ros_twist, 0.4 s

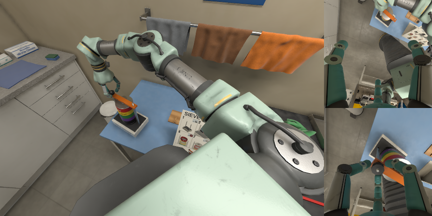R 643 -51 1066, 1 0 -100, -85 -52 0, 38, tips 0 -27 147, 24 14 147, -23 13 147. L 478 70 1532, 0 0 -100, 0 -100 0, 142, tips 0 82 147, 71 -41 147, -71 -41 147. Base. Head -32 52. Camera 92 -40 1531, 52 -33 -79, -53 -85 0

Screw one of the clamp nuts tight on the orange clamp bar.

right_twist: {linear: {x: 0.000, y: 0.000, z: 0.000}, angular: {x: 0.00, y: 0.00, z: 0.01}}
right_gripper: {position: 0.036}
right_thumb: {thumb_x: 0.000, thumb_y: 0.006, thumb_z: 0.000}
right_index: {index_x: -0.006, index_y: -0.004, index_z: 0.000}
right_middle: {middle_x: 0.006, middle_y: -0.004, middle_z: 0.000}
left_twist: {linear: {x: 0.000, y: 0.000, z: 0.000}, angular: {x: 0.00, y: 0.00, z: 0.00}}
left_gripper: {position: 0.142}
left_thumb: {thumb_x: 0.000, thumb_y: 0.000, thumb_z: 0.000}
left_index: {index_x: 0.000, index_y: 0.000, index_z: 0.000}
left_middle: {middle_x: 0.000, middle_y: 0.000, middle_z: 0.000}
cmd_vel: {linear: {x: 0.000, y: 0.000}, angular: {z: 0.000}}
head: {pan: 0.00, tilt: 0.00}
